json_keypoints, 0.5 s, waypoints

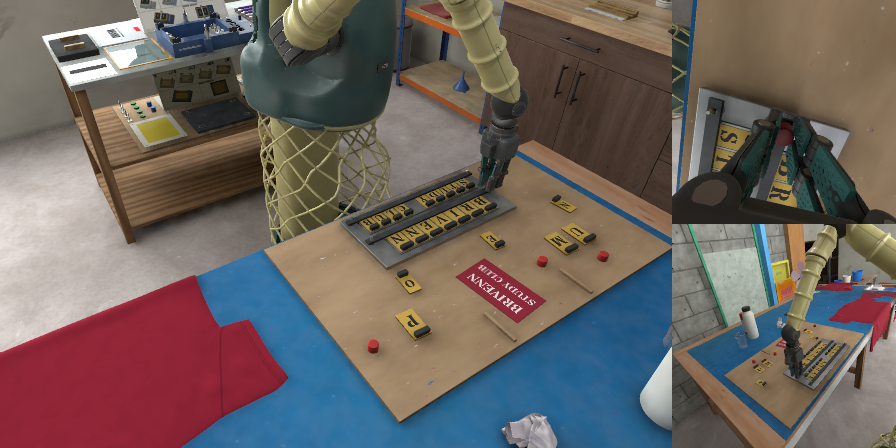R 629 -81 58, -1 1 -100, 96 -29 -1, 18. Base. Camera 1056 -1213 845, -50 58 -64, 76 65 0
{"arm": {"points": [630.2, -81.6, 177.6, 611.2, -75.5, 57.7, 647.3, -86.2, 57.4]}, "base": [0.0, 0.0, 0.000]}

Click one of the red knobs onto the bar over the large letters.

{"arm": {"points": [630.1, -81.6, 170.1, 619.7, -78.0, 50.1, 638.9, -83.7, 50.0]}}
